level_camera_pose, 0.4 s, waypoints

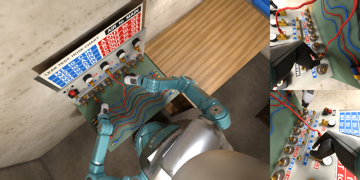R -32 969 347, -12 71 70, -99 -1 -15, 0, tips 16 36 123, 16 58 124, 6 43 73. L -246 1118 166, -65 72 24, -34 0 -94, 0, tips 16 -37 123, 16 -57 124, 6 -44 73. Base. Camera 2104, 0 97 25, 100 0 0
R492742337488571570401499485000t500500500i500500500m500500500 L439780291435572524466500406000t500500500i500500500m500500500 B500500500

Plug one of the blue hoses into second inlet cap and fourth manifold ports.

R512768349520571568404498529006t500495502i499505502m500500501 L435786283430571493511501401007t500506501i499495501
